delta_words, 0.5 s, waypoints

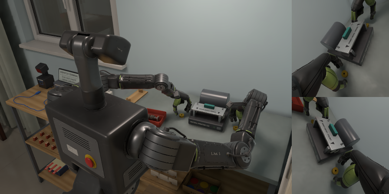R 380 774 1007, 1 100 0, -13 0 99, 46, tips 15 16 124, 24 77 125, 7 77 125, -10 41 66, -21 39 59. L 136 774 1131, 0 100 0, -89 0 -46, 45, tips 15 -16 124, 24 -77 125, 6 -77 125, -10 -40 66, -22 -39 60. Base. Camera 814, -3 51 86, 100 6 0

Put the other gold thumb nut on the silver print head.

R left 2 down 24 near 2 close 41t500518500i499484500m500484500r500500500l500500500 L down 23 away 1 close 31t500482500i500516500m500515500r500500500l500500500 B500500500
